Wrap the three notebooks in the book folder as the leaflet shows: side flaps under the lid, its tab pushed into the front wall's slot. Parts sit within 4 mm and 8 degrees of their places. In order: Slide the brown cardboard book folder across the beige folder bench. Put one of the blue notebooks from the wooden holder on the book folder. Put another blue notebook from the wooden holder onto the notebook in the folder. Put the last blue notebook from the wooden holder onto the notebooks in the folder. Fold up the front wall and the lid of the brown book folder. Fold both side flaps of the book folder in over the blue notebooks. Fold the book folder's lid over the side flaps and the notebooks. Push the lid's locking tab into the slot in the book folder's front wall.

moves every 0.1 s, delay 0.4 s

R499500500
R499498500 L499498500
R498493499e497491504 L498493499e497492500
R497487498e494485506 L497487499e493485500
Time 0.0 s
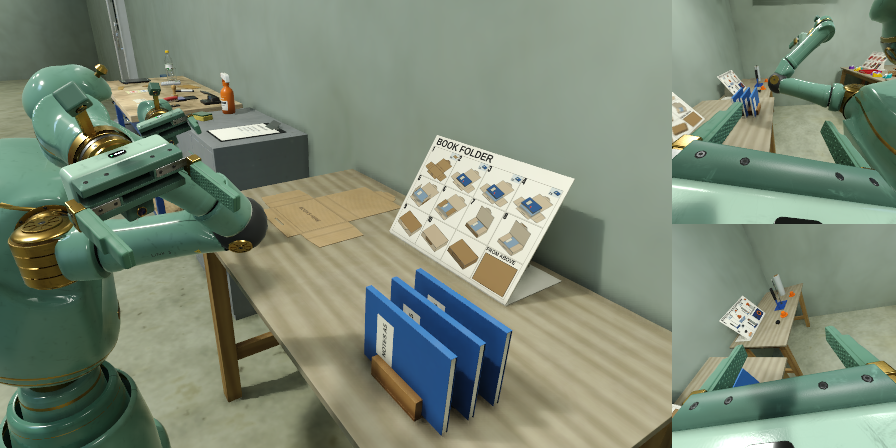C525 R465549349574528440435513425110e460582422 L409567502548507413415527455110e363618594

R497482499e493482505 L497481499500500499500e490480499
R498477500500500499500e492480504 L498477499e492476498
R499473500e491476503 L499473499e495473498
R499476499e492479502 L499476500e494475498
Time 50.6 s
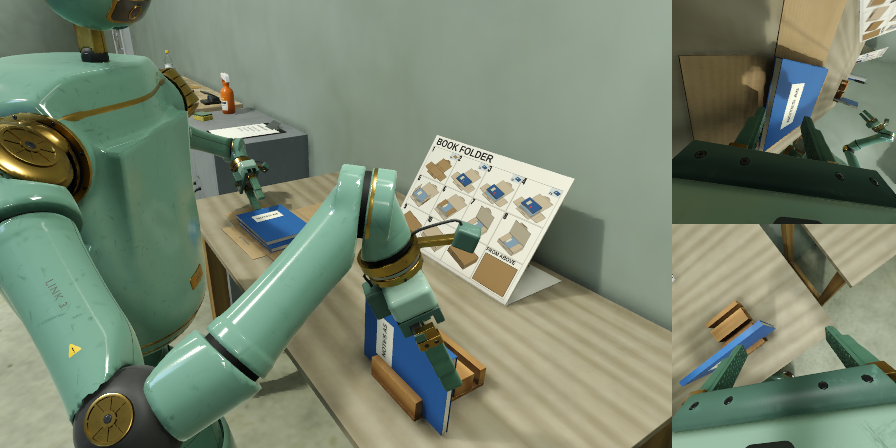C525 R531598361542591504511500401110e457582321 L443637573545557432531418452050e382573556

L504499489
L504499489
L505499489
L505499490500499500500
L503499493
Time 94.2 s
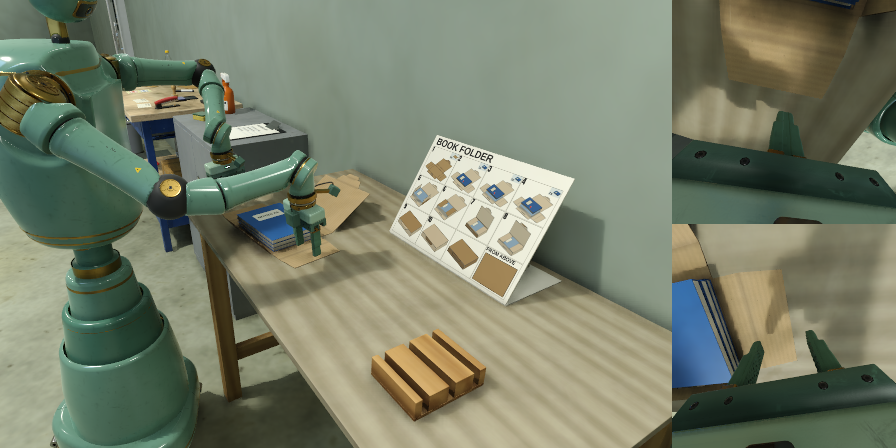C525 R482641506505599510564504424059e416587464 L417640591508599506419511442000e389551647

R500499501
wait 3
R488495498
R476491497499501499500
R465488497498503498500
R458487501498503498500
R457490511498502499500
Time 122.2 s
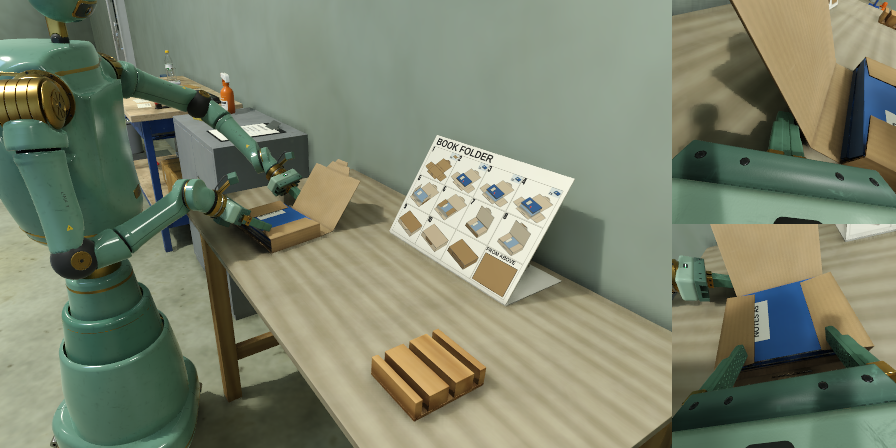C525 R445637542565557551561501421110e362620461 L476644592570551450441500419000e384575643

L493483493502501500500
L492483492502501500500
L491486491502501501500
L490488491502501501500
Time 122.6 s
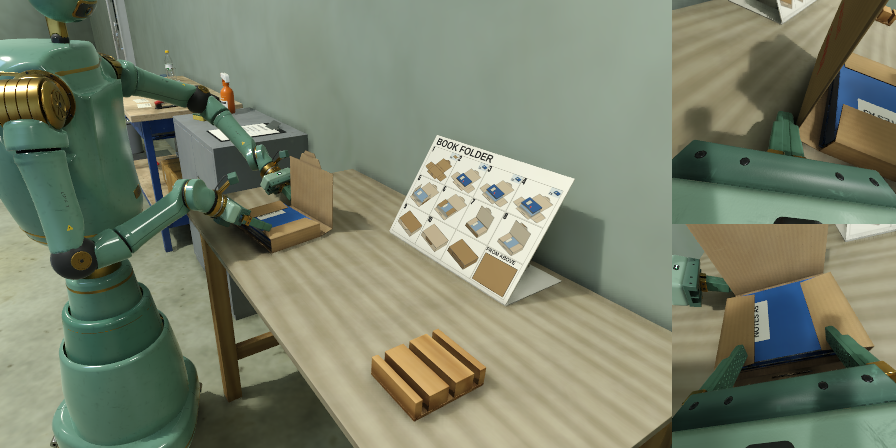C525 R445637542565557551561501421110e362620461 L471642589566552446436501423000e383572645

L489491490503501502500
L487493489504501502500
L487495489503501502500e498498503
L488496489502501501500e496502503
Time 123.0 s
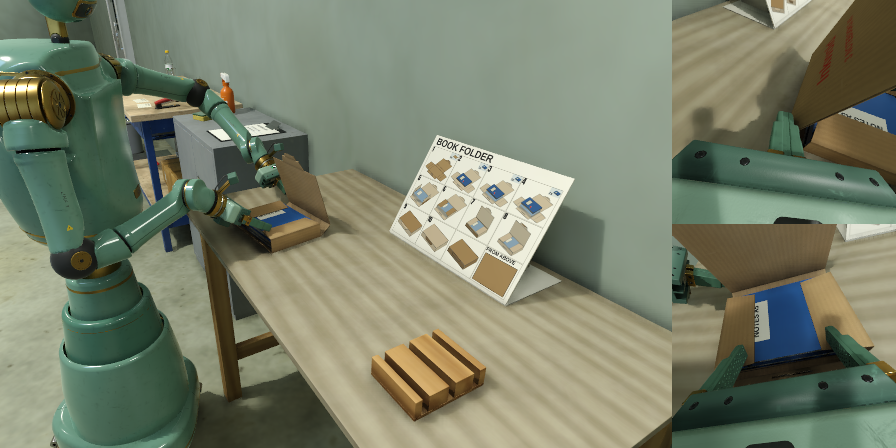C525 R445637542565557551561501421110e362620461 L468635586565554447435503424000e382567649

L488498489502501501500
L488499489502501501500
L489499490503500502500
L489497490503500503500
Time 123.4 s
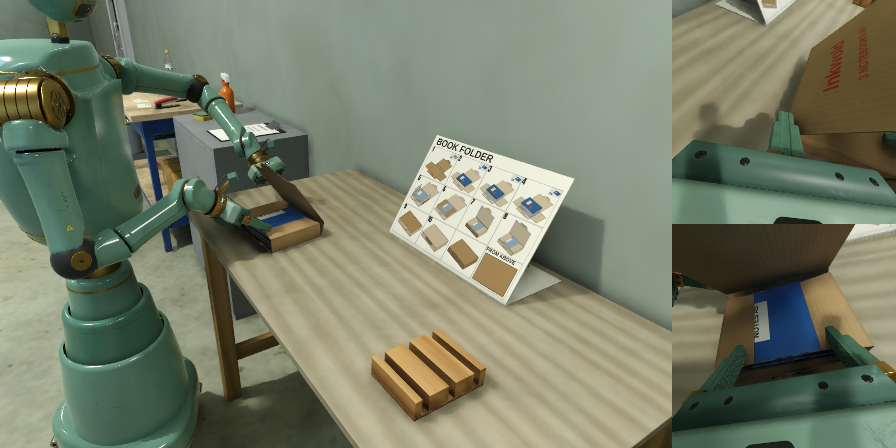C525 R445637542565557551561501421110e362620461 L462632582563559449434505425000e381564651

L487493489505501504500
L486490488506500506500
L484488487507500507500
L484487487507500506500
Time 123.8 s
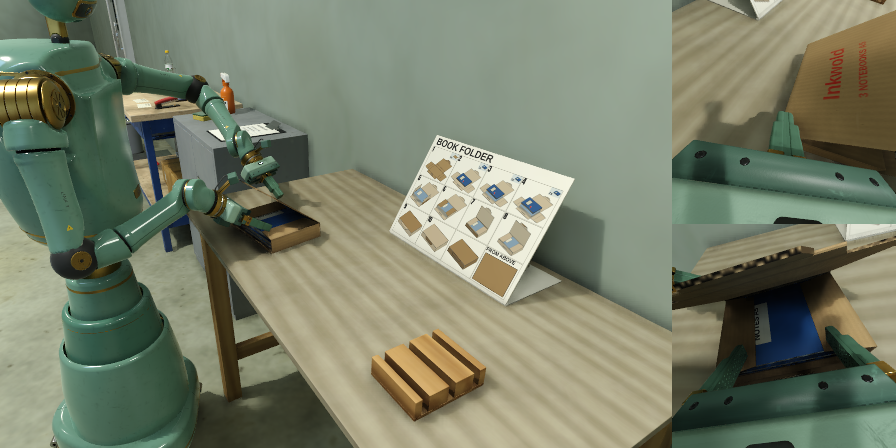C525 R445637542565557551561501421110e362620461 L458632578562562452434508425000e380564651

L490491492
L496497497
L499500500501501501500
L500500500
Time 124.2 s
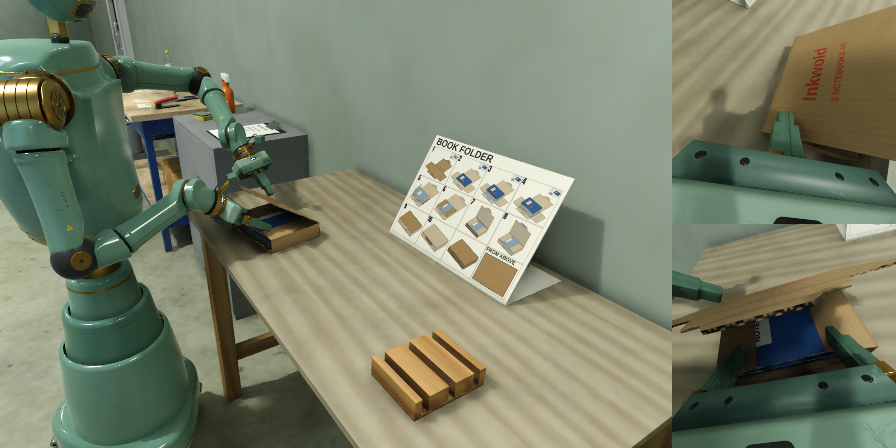C525 R445637542565557551561501421110e362620461 L451627572556571457433509426000e384557650

L501500500500500500500
hold
L500500500
hold
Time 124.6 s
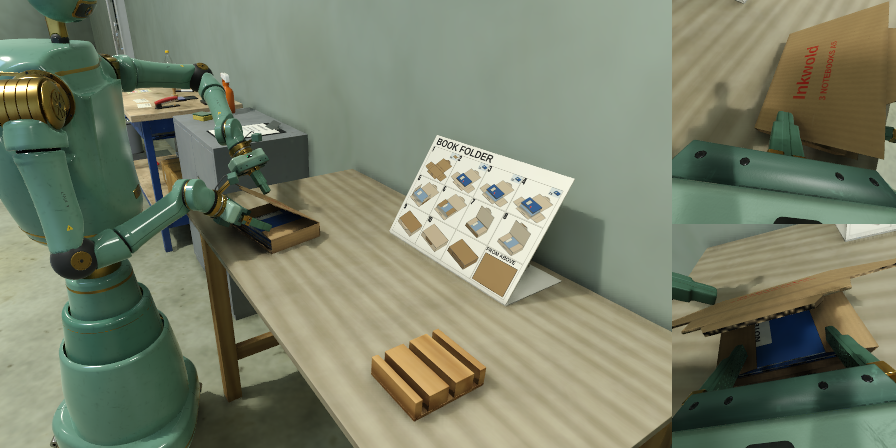C525 R445637542565557551561501421110e362620461 L449626571555573459433509427000e386554649

R499503499 L500499496501500500500
R497499498 L498495481506498500500
R493496494 L496492464511496500500
R481494482 L498493457511498504500
R470494472502500501500 L500497459508501508500
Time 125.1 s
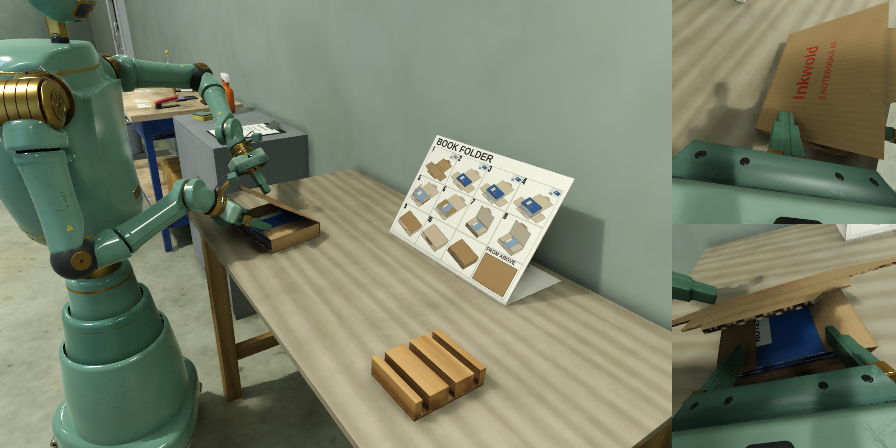C525 R445637542565557551561501421110e362620461 L450626571555573459433509427000e386554649

R473494473507502504500e472493472 L500504463505503509500
R481494478512505508474 L498511466503504509530
R487495481514506509500 L494517473500506507500
R489495481515506509500 L489520478498508505540
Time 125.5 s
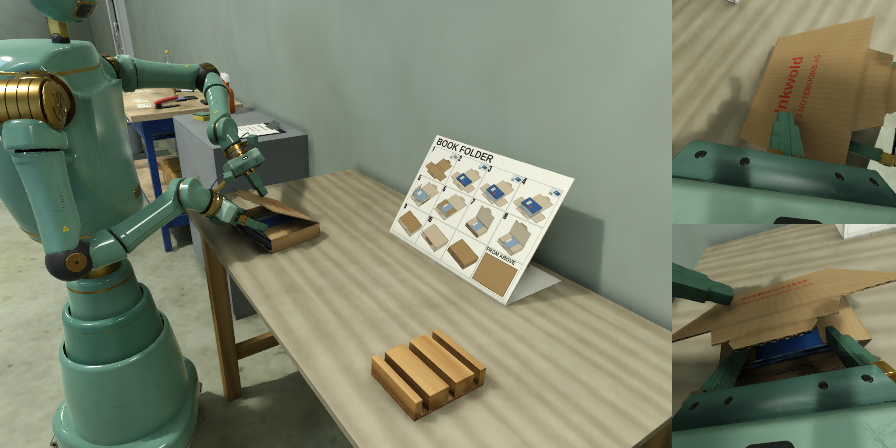C525 R441636538564558551561502421110e359620457 L449624559554579470434516426000e395553638

R491496483515506509500 L481518480496506504535
R493497486515506510500 L478514481495502505500
R499499489515505510500 L483509486495500505500
R504500491515505509500e497495492 L490506492496500505500
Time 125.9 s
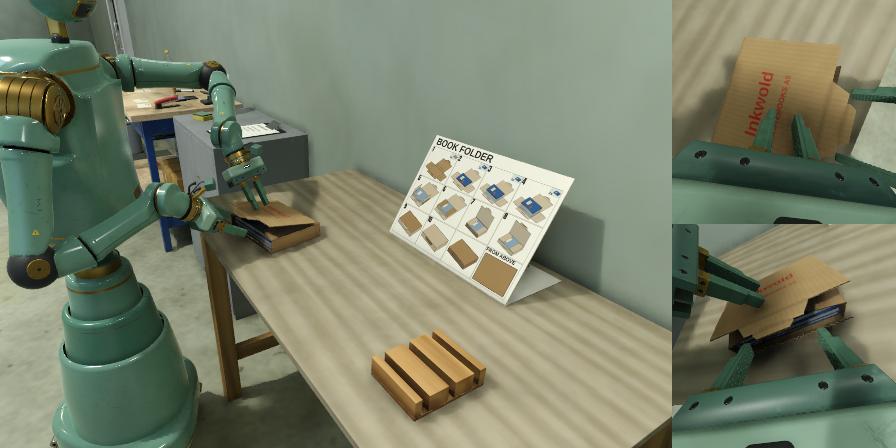C525 R432634529562556555557516419090e348617446 L449627546543586472429512430023e403551623

R506500493514506509500e497498496 L495504497497500504500
R505500495514506509500 L497503498497500502500
R506501495515506509500 L497503498
R507501494515506509500
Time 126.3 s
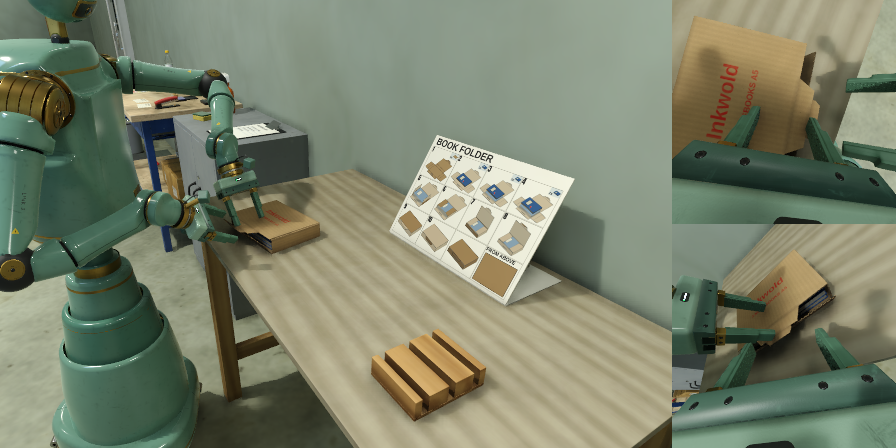C525 R429632522559552562545542421084e345612438 L441634537535587464424503435065e404557620

R507500493515506510500 L497504498500500502500
R507499494515506510500e502497495
R507500494514506509500e501498496
R507500494514506509500e502497495
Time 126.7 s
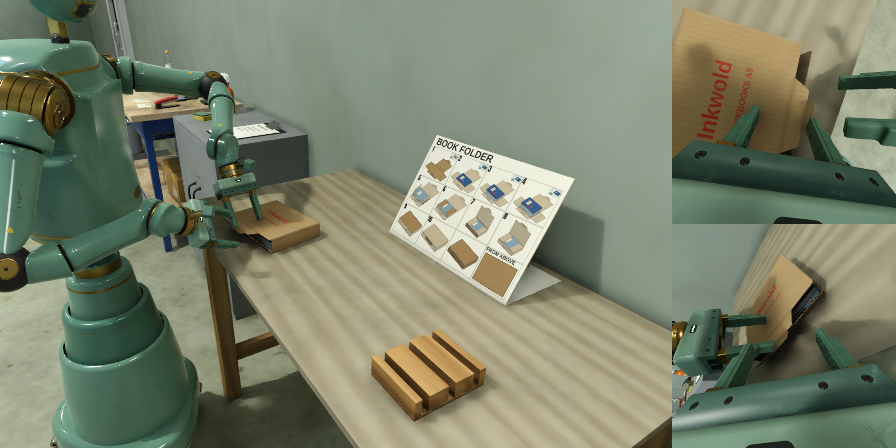C525 R432633519558545568529566431084e344611436 L440635536532586460425498434066e403558620

R507500493515506509500e503496494
R507501493515506509500e504496493
R507501495515506509500e506497494
R508502497514505509500e507499497
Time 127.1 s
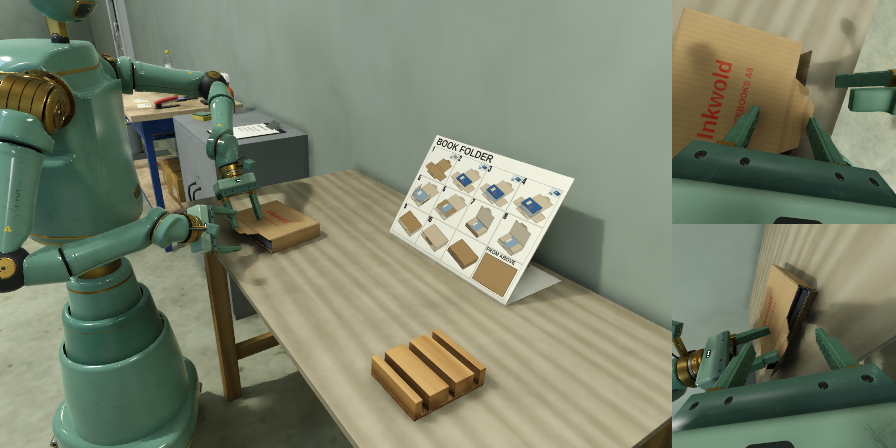C525 R435633516558539572512583446084e346610433 L440635536532586461425498434066e403557620

R509504501513505508500e508501502
R510505506511504507500e509504507
R513506511506502504500e511508512
R515507513
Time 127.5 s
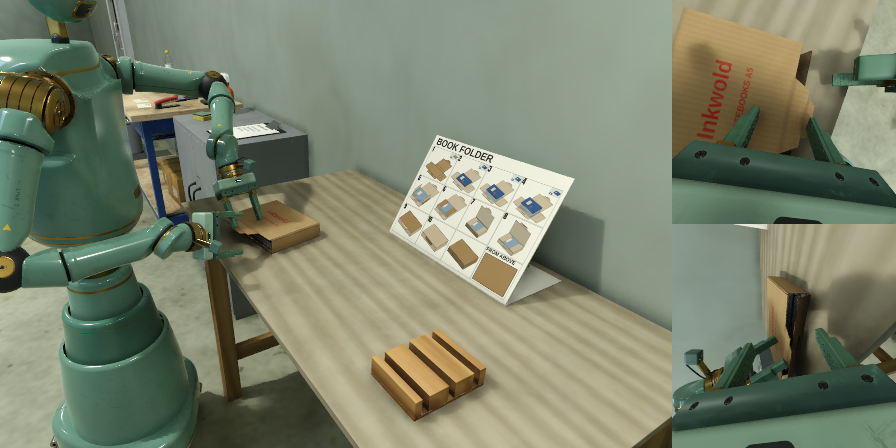C525 R438633514560532574497593462084e347608431 L440635536532586461425498434066e403557620

R512507510
R507506505
R503505502
hold
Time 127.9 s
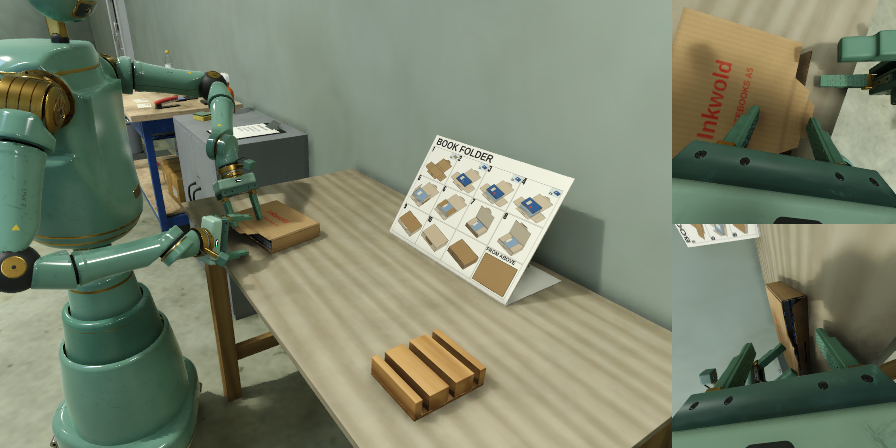C525 R442635515561526575484597480084e352610433 L440635536532586461425498434066e403557620

R503504502
hold
hold
R503499503 L497504500
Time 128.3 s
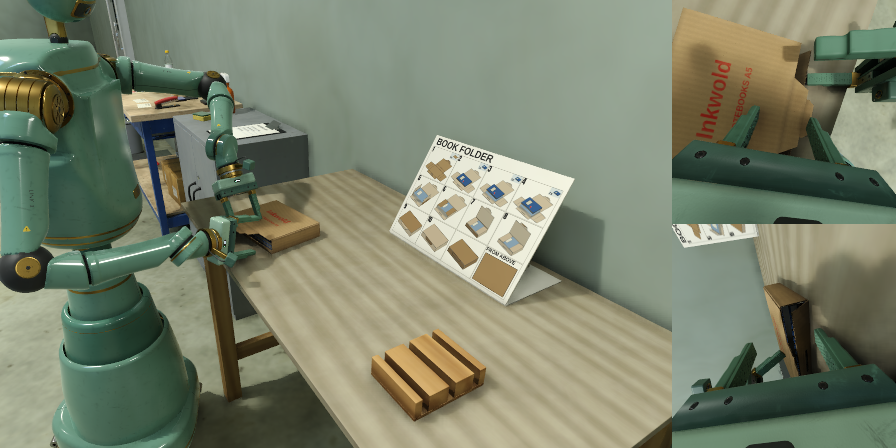C525 R446637518561525575484597481082e355611436 L440635536532586461425499434066e403557620

R504493504500501499500 L497504501
R504490503
R502489501500501499500
R502490502 L497505501501500500500
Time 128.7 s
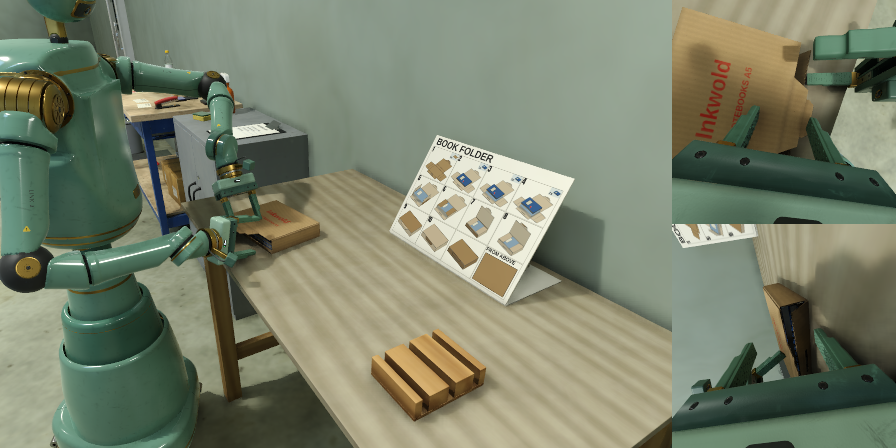C525 R446637518561526575483597480081e355612436 L440635536532586461425498434066e403557620

R505491504 L497506501503500498500
R504495503 L497507501506500495500
L497508501508500492495
L498508501509500489500
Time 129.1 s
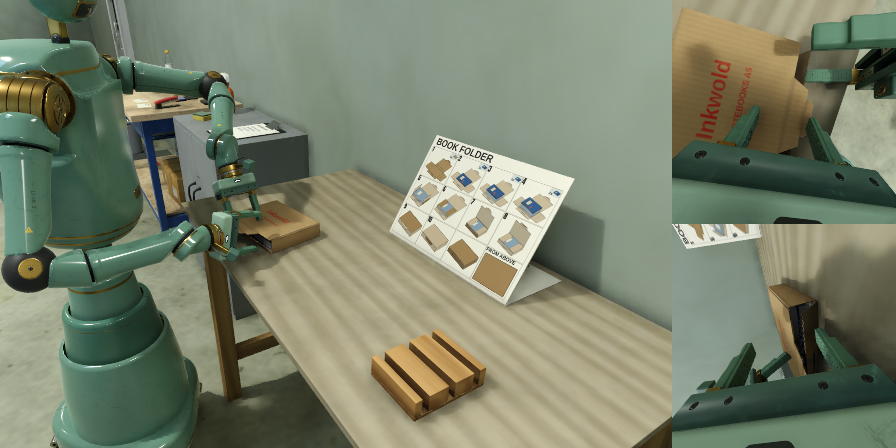C525 R448634519562526574483597480084e354613438 L440635536532586460424498435065e403558620

L498508502510500488493
R500500501 L500508502510500488500
L502509504509501488494
L503509505509501487500
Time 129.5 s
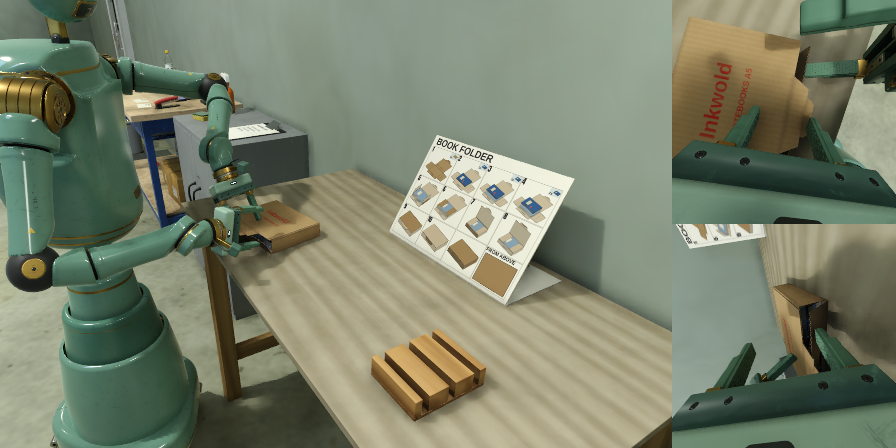C525 R449632520562526574483597480084e355614440 L440636536540586468425511435063e404559618

L502507504508501488508
L500504502502500499500
L498502500495499511512
R503498503 L498498499491498516500
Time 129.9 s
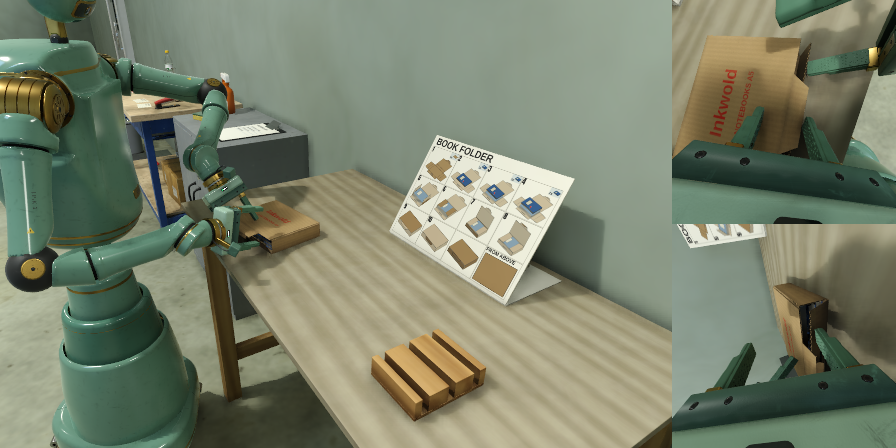C525 R449632521562525574484597480084e355614440 L439637536556580478429534438053e404562613

R506497505 L498496499489498517496
R507497506 L499496500489499517500
R506498505 L499496501489500516500
R505499504 L499496501489500515500
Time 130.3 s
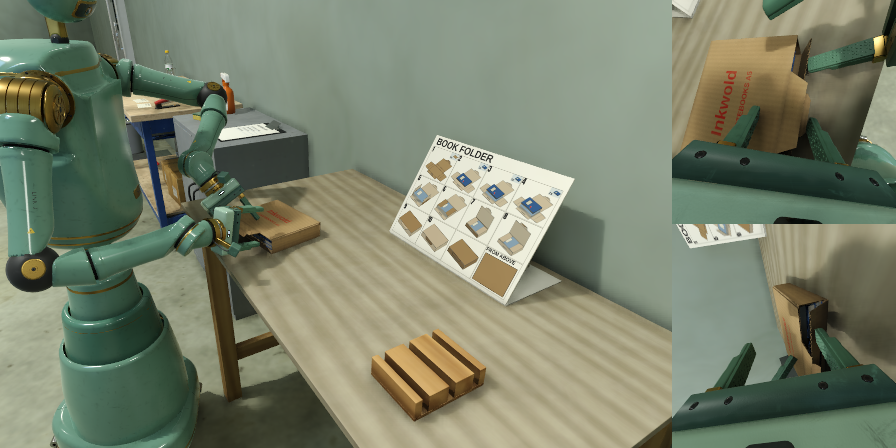C525 R449632521562526574484597480084e355614440 L439639537561577482431541441065e404563612

R504499503 L500496501489499514500e496497514
R503500502 L499497500489499513500
R502500502 L497498499489499512500
R502500502 L495500498493499508500
